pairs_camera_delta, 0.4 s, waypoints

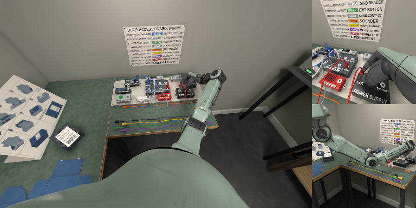R 191 -133 881, -58 53 62, -9 -80 59, 1, tips 20 42 149, 21 70 150, 8 54 75, -13 52 67. Base. Head 14 53. Camera 1568, 0 -60 -80

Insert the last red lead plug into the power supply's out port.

position x=-1 y=+7 z=+8 rotation rx=+0.1 ry=+0.3 rz=-0.1 grip=-1 thumb thumb_x=+2 thumb_y=+14 thumb_z=-4 index index_x=+2 index_y=-14 index_z=-5 middle middle_x=+0 middle_y=+0 middle_z=+1 ring ring_x=+0 ring_y=+0 ring_z=+1 | base forward=+0 left=+0 turn_left=+0.0 | head pan=-0.1 tilt=+0.0
